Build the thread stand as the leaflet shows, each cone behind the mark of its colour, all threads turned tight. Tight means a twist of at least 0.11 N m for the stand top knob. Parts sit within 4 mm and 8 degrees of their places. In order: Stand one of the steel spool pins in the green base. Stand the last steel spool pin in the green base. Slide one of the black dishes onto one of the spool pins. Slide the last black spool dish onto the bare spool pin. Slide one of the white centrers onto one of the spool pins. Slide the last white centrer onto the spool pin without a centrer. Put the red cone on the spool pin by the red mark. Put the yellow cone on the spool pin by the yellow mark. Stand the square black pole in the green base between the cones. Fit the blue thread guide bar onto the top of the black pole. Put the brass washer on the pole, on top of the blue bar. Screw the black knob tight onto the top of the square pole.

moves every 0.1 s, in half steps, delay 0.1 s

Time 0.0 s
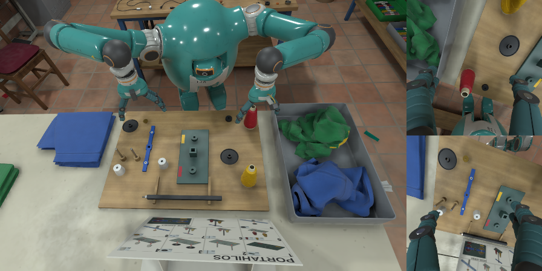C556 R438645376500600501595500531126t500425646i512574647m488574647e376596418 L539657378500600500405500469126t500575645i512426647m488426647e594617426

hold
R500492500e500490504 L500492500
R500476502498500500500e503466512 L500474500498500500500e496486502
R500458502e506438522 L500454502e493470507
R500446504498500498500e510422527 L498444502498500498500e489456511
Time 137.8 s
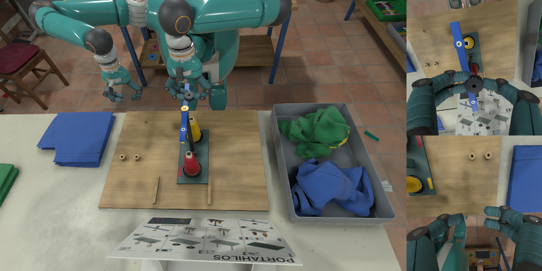C556 R419645392500600500400500504032t500474630i512524631m488524631e361589437 L480617360500600500598500480020t500521629i512485630m488482630e537577403

L491510491
hold
hold
hold
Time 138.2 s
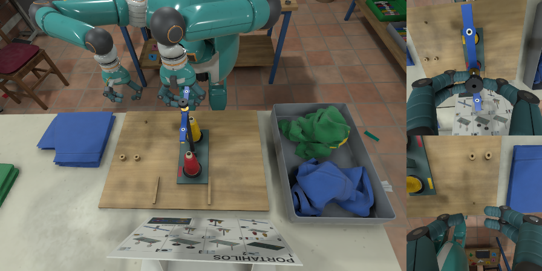C556 R419645392500600500400500504032t500474630i512524631m488524631e361589437 L478618359500600500598500482020t500521629i512485630m488482630e535578403

L500506504498500501500
L500512509
L501514506498500501500
L501514502
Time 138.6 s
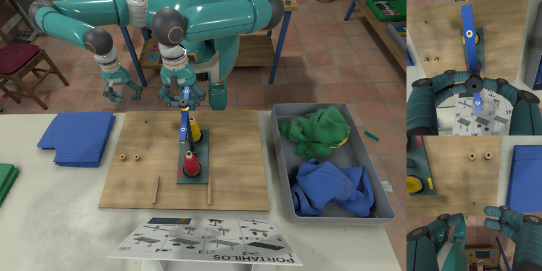C556 R419645392500600500400500504032t500474630i512524631m488524631e361589437 L478620360500600499598500482020t500521629i512485630m488482630e537578402

L500514500
L500512500
L500506500
hold
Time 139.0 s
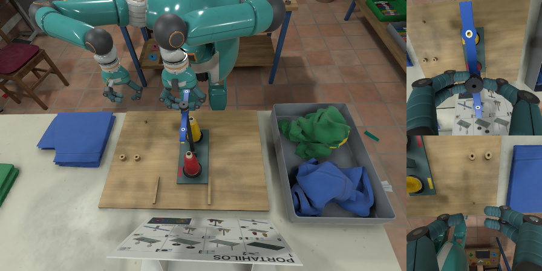C556 R419645392500600500400500504032t500474630i512524631m488524631e361589437 L478623360500600498598500482020t500521629i512485630m488482630e539580402

L500500500
hold
L500500500500502500500
L499500498500514500500
L501500497502526499500
L501500497502532499500
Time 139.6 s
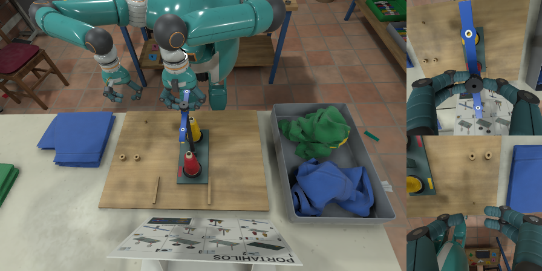C556 R419645392500600500400500504032t500474630i512524631m488524631e361589437 L478623360499600499597500476020t500521629i512485630m488482630e538580402

L499500498502538499500
L499500498502564499500
L499500498502590499500
L500500500500604500500
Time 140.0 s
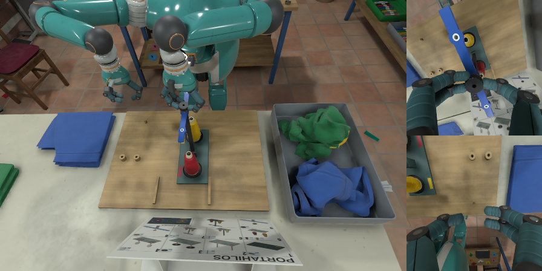C556 R419645392500600500400500504032t500474630i512524631m488524631e361589437 L478623359500600500580500440020t500521629i512485630m488482630e537581401

L500500500500608500500
L500500500500608500500
L500500500500606500500
L500500500500606500500
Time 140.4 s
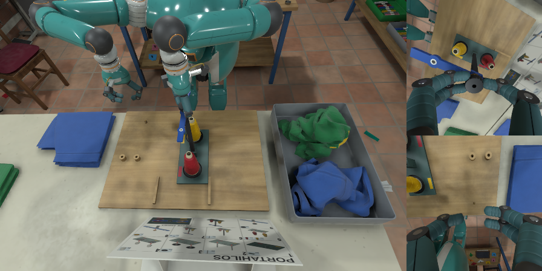C556 R419645392500600500400500504032t500474630i512524631m488524631e361589437 L478623359500600500513500401020t500521629i512485630m488482630e537583401

L500500500500608500500
L500500500500608500500
L500500500500608500500
L498500501500608500500
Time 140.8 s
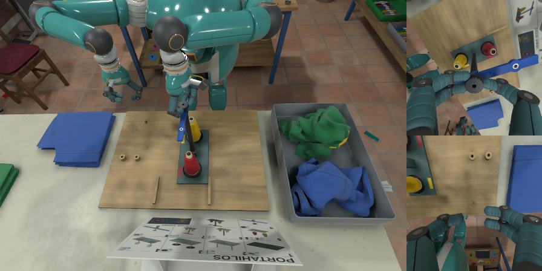C556 R419645392500600500400500504032t500474630i512524631m488524631e361589437 L478623359500600500447500415020t500521629i512485630m488482630e537584400

L498500501500608500500e501496502
L500500500500608500500
L501500502500608500500e501496502
L500502500500608500500
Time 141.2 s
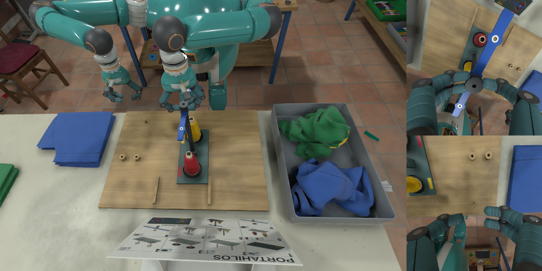C556 R419645392500600500400500504032t500474630i512524631m488524631e361589437 L478623359500600500402500479020t500521629i512485630m488482630e537584400

L500500500500608500500
L500500500502608499500
L500500500502608499500
L500500500500608500500e503490501
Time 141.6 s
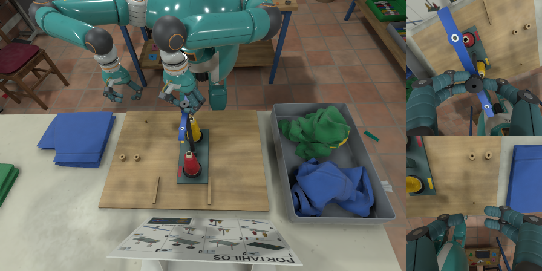C556 R419645392500600500400500504032t500474630i512524631m488524631e361589437 L478623359500600500417500556020t500521629i512486630m488482630e537585400

L500500500501606502500
L502500499501606502500
L500500500500608500500
L500502500500608500500
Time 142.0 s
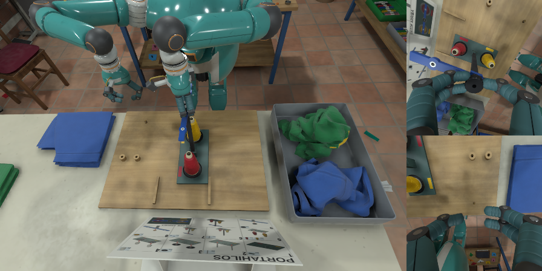C556 R419645392500600500400500504032t500474630i512524631m488524631e361589437 L478623359500600500482500598020t500521629i512486630m488482630e537584400

L500502500500608500500
L500500500500608500500
L500500500502600499500
L500502500502564499500
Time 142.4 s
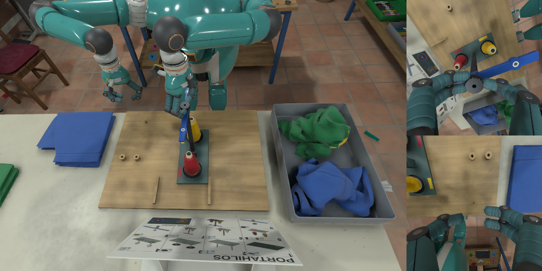C556 R419645392500600500400500504032t500474630i512524631m488524631e361589437 L478623359500600500558500581020t500521629i512486630m488482630e537586400

L500502500500524500500
hold
hold
L500500500500498500500t500495498i500503499m500505498
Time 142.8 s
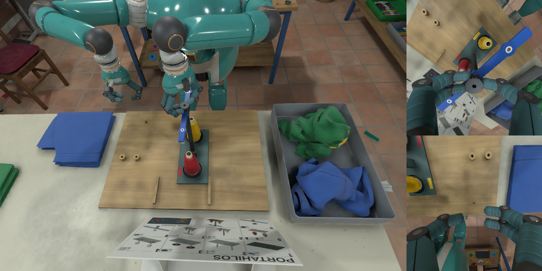C556 R419645392500600500400500504032t500474630i512524631m488524631e361589437 L478623359500600500579500561020t500521629i512486630m488482630e537586400

Lt500500501i500501500m500501500
L500500500500498500500t500502500i500499500m500499500
L500502500500490500500t500503500i500497500m500497500
L500502500500452500500t500503500i500496500m500496500
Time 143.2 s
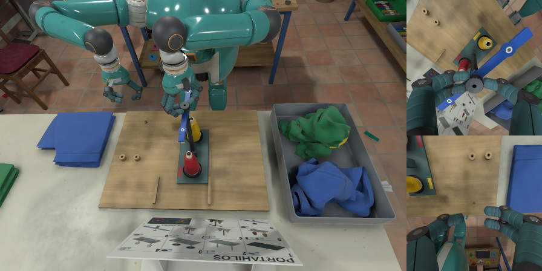C556 R419645392500600500400500504032t500474630i512524631m488524631e361589437 L478623359500600500578500562022t500522630i512485630m488481631e537586400

L500500500500414500500t500506500i500490500m500493500
L500498500500396500500t500503500m500495500
L500498500500392500500i500494500m500497500
L500500500500392500500
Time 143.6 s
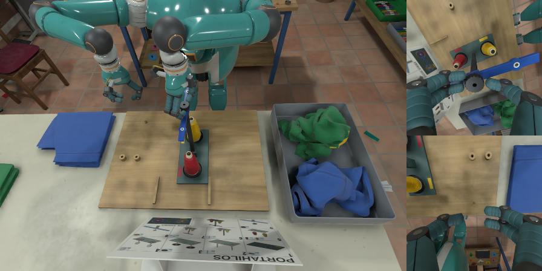C556 R419645392500600500400500504032t500474630i512524631m488524631e361589437 L478623359500600500536500593034t500527630i512477630m488475631e537585400

L500500500500392500500t500499500
L500500500499392498500
L500498500499392498500e501486506
L500498500498392501500
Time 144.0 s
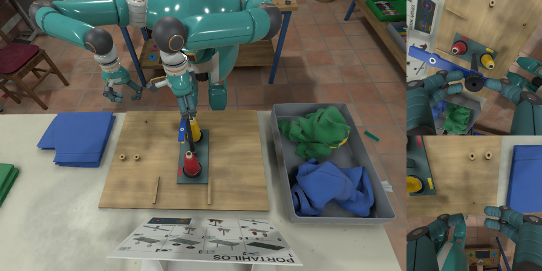C556 R419645392500600500400500504032t500474630i512524631m488524631e361589437 L478623359500600501457500590035t500527630i512475630m488474631e537584400

L500498500498392501500
L502502499500392500500
L499500498500392500500
L500498500500392500500
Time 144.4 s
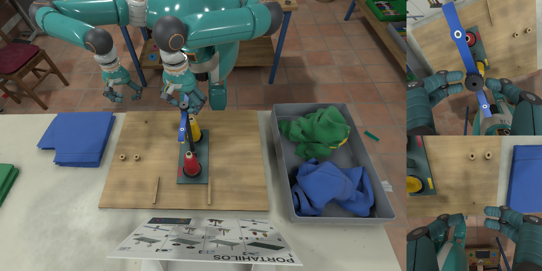C556 R419645392500600500400500504032t500474630i512524631m488524631e361589437 L478623359500600500405500532035t500527630i512475630m488474631e537582401

L500500500500392500500
R500500500 L500500500500392500500
L500500500500392500500
L500498500500392500500
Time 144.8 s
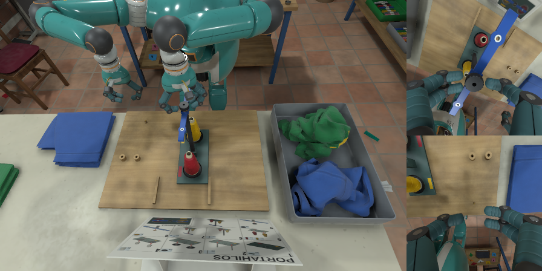C556 R419645392500600500400500504032t500474630i512524631m488524631e361589437 L478623359500600500411500454035t500526630i512475630m488474631e537580402

L500498500500392500500
L500500500499392498500
L500500500499390498500
L500500500500392500500e499482507
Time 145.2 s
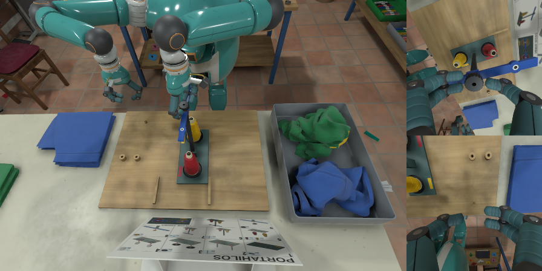C556 R419645392500600500400500504032t500474630i512524631m488524631e361589437 L478623359500600500472500404035t500526630i512475630m488474631e537578402

L500500500500392500500
L500500500500392500500
L500498500498392501500
L500500500500392500500
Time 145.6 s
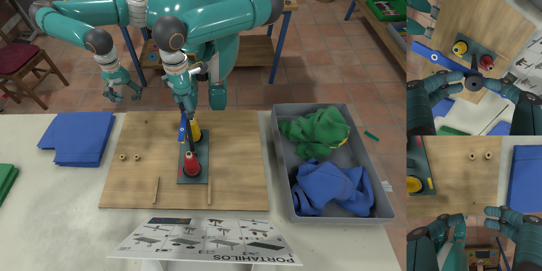C556 R419645392500600500400500504032t500474630i512524631m488524631e361589437 L478623359500600500549500413035t500526630i512475630m488474631e537575404

L500500500500392500500
L500498500500392500500
L500500500500392500500
L500500500500392500500
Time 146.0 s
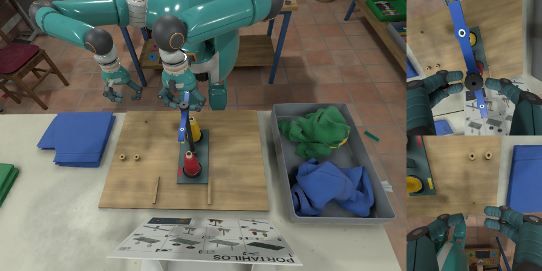C556 R419645392500600500400500504032t500474630i512524631m488524631e361589437 L478622359500600500599500485035t500526630i512475630m488474631e536572405

L500500500500400500500
L500500500500436500500
L500500500500476500500
hold
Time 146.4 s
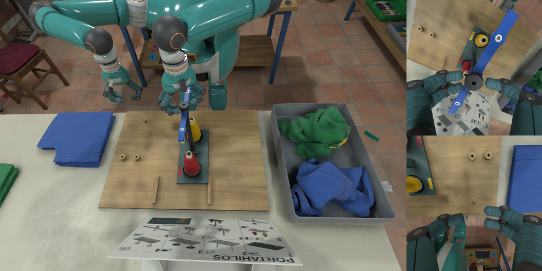C556 R419645392500600500400500504032t500474630i512524631m488524631e361589437 L478622359500600500591500541035t500526630i512475630m488474631e535571406

hold
Lt500496500i500504500m500504500
Lt500495500i500505500m500505500
Li500505500m500505500
Lt500497500i500505500m500505500
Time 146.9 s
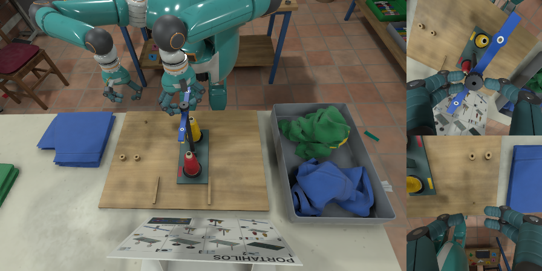C556 R419645392500600500400500504032t500474630i512524631m488524631e361589437 L478622359500600500590500543029t500524630i512477630m488477631e535571406

Lt500498500i500505500m500505500
Lt500502500i500501500m500501500
Lt500497497i500503498m500503498
L500500500t500491494i500507496m500507496
L500500500500508500500t500487493i500510495m500510495
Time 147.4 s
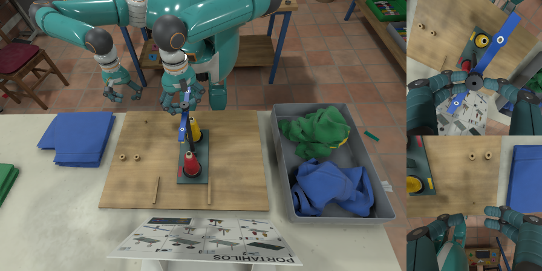C556 R419645392500600500400500504032t500474630i512524631m488524631e361589437 L478622359500600500591500542024t500522630i512481630m488482630e535571406

L500498500500544500500m500509496
L500498500500582500500t500491497i500509497m500508497
L500498500500602500500t500493497i500507497m500507497
L500498500500606500500i500508497
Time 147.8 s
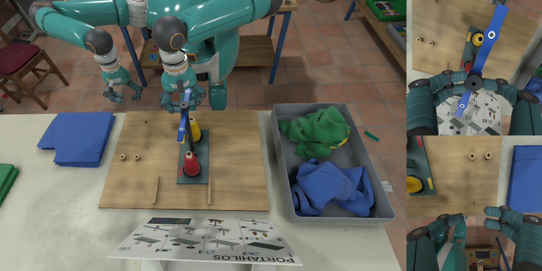C556 R419645392500600500400500504032t500474630i512524631m488524631e361589437 L478623359500600500599500512020t500520628i512482630m488482630e536572405

L500500500500606500500t500492497
L500500500500606500500
L501500502500606500500
L500500500500606500500
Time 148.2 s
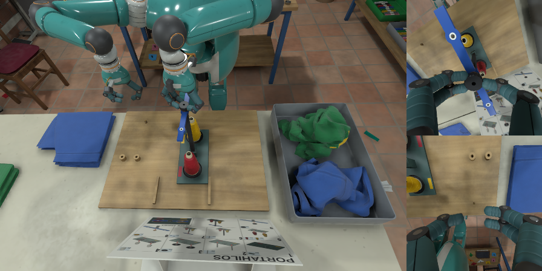C556 R419645392500600500400500504032t500474630i512524631m488524631e361589437 L478623359500600500572500431020t500520629i512482630m488483630e537575404

L500500500500608500500
L500500500500606500500t500493497i500507497m500507497
L500500500500606500500
L500500500502606499500t500494497
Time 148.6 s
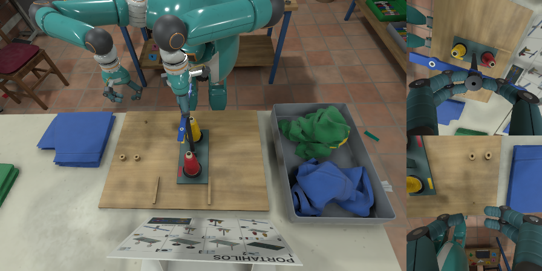C556 R419645392500600500400500504032t500474630i512524631m488524631e361589437 L478623359500600499511499401020t500520629i512482630m488483630e537577403

L500500500502606499500m500506497
L498500501500608500500
L498500501500608500500
L500500500500606500500
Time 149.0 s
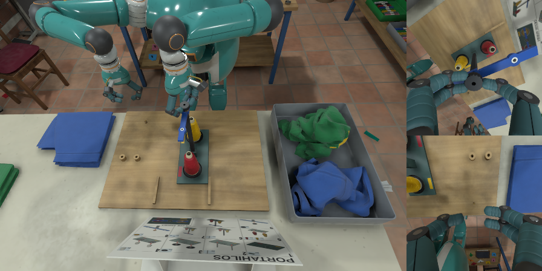C556 R419645392500600500400500504032t500474630i512524631m488524631e361589437 L478623359500600500437500422020t500520629i512482630m488483630e537580402

L500500500500606500500
L500500500500606500500
L501500502500606500500
L502500499500606500500
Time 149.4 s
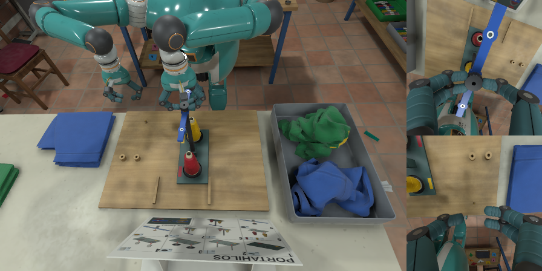C556 R419645392500600500400500504032t500474630i512524631m488524631e361589437 L477623359500600500400500500021t500520629i512482630m488483630e537582401

L500500500502606499500
L500500500502606499500
L500500500500606500500
L500500500501608502500
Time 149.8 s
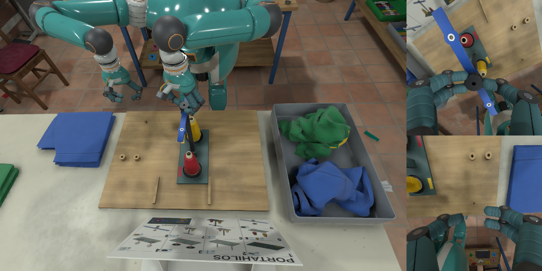C556 R419645392500600500400500504032t500474630i512524631m488524631e361589437 L478623359500600500423500563020t500520629i512482630m488483630e537583400

L500500500500608500500
L500500500500606500500
L500500500502606499500
L500500500502606499500
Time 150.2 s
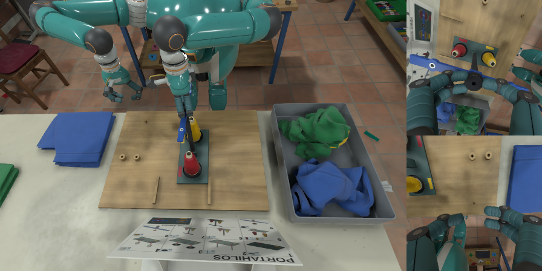C556 R419645392500600500400500504032t500474630i512524631m488524631e361589437 L478623359500600500501500600021t500520629i512482630m488483630e537585400

L498500501500606500500
L500500500500600500500
L500500500500564500500
hold
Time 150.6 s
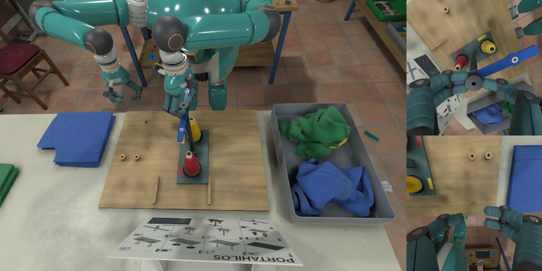C556 R419645392500600500400500504032t500474630i512524631m488524631e361589437 L478623359500600500563500578021t500520629i512482630m488483630e536586400

hold
hold
Lt500497499i500504498m500503498
L500500500500498500500t500501500i500501500m500501500
Lt500501500i500499500m500498500
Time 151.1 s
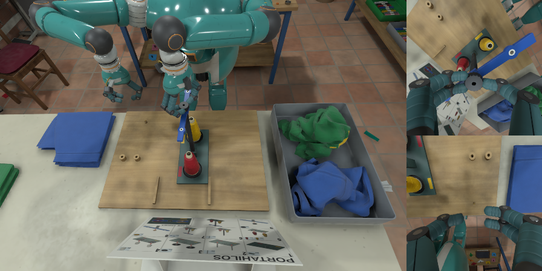C556 R419645392500600500400500504032t500474630i512524631m488524631e361589437 L478623359500600500570500571021t500521629i512482630m488483630e536586400

L500500500500490500500t500502500i500497500m500497500
L500500500500454500500t500503500i500496500m500496500
L500500500500416500500t500505500i500493500m500493500e502490504
L500500500500398500500
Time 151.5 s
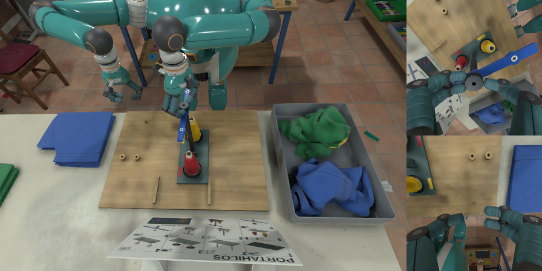C556 R419645392500600500400500504032t500474630i512524631m488524631e361589437 L478623359500600500552500586027t500524629i512479630m488479630e536586400

L500500500500394500500t500502500m500496500
L500500500500394500500
L500500500500394500500
L500500500500394500500
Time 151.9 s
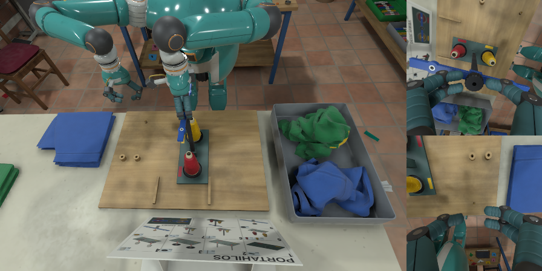C556 R419645392500600500400500504032t500474630i512524631m488524631e361589437 L478623359500600501467499594035t500527629i512474630m488474630e537584400

L500500500499394498500
L500500500499394498500
L500500500498394501500
L500500500498394501500
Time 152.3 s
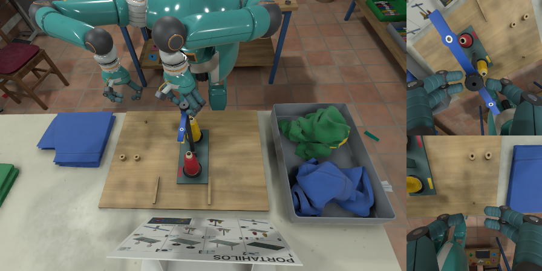C556 R419645392500600500400500504032t500474630i512524631m488524631e361589437 L478623359500600500414500552035t500527629i512474630m488474630e537583401

L500498500500394500500
L500498500500394500500
L500500500500394500500
L500502500500394500500
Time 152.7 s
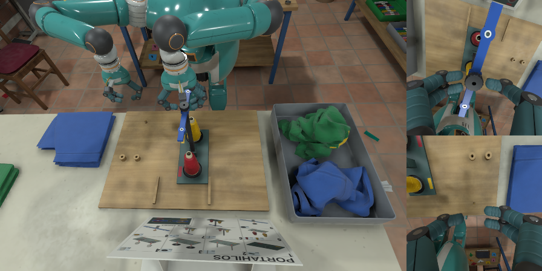C556 R419645392500600500400500504032t500474630i512524631m488524631e361589437 L478623359500600500406500466035t500527629i512474630m488474630e537581401

L500500500500394500500e501484506
L500500500500394500500
L500498500500394500500
L500500500500396500500
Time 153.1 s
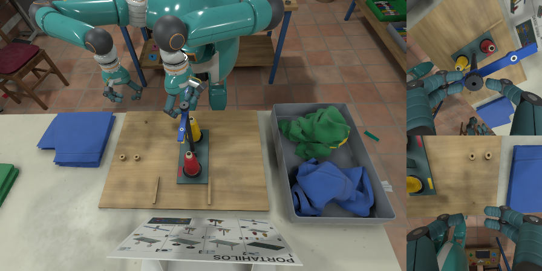C556 R419645392500600500400500504032t500474630i512524631m488524631e361589437 L478623359499600500449500414035t500527629i512474630m488474630e537579402

L500500500499394498500
L500500500500394500500
L500500500500394500500
L500500500500394500500
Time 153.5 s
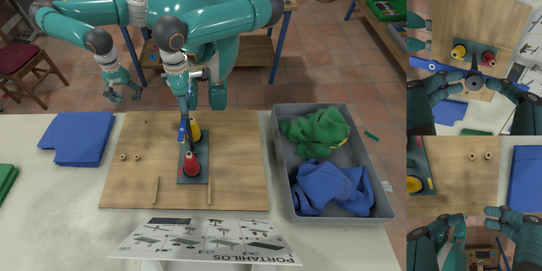C556 R419645392500600500400500504032t500474630i512524631m488524631e361589437 L478623359500600500525500403035t500527629i512474630m488474630e537577403

L500500500500394500500
L500500500500394500500
L500500500500394500500
L500500500500394500500
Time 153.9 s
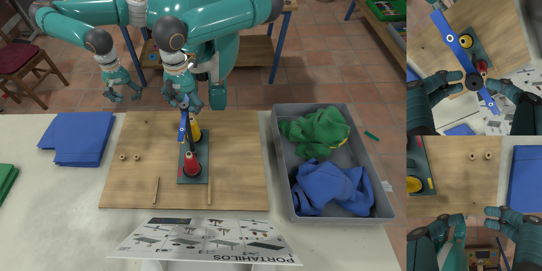C556 R419645392500600500400500504032t500474630i512524631m488524631e361589437 L478623359500600500586500449035t500527629i512474630m488474630e537575404

L500498500500394500500
L500500500500394500500
L500500500500402500500
L500500500499440498500
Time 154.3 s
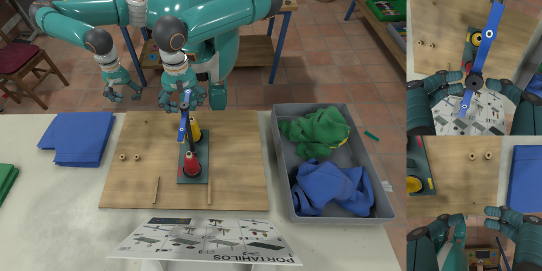C556 R419645392500600500400500504032t500474630i512524631m488524631e361589437 L478623359500600500597500525035t500527629i512474630m488474630e536572405

L500500500500478500500
hold
hold
Lt500494500i500504500m500504500
